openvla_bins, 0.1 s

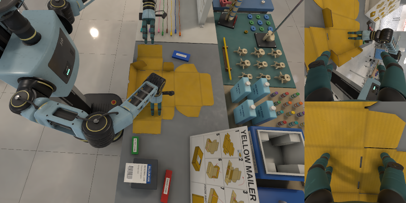R 19 6 880, 1 40 92, 3 92 -40, 112, tips 19 -66 131, 19 66 131, -19 66 131, -19 -66 131. L -18 -323 812, -1 98 20, -3 20 -98, 112, tips 19 66 131, 19 -66 132, -19 -65 131, -19 66 131. Base. Camera 825, -1 -40 -92

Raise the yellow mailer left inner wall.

128 128 128 128 128 128 230 128 128 128 128 128 128 128 128 128 128 128 128 128 128 128 128 128 128 254 128 128 128 128 128 128 128 128 128 128 128 128 128 128 128
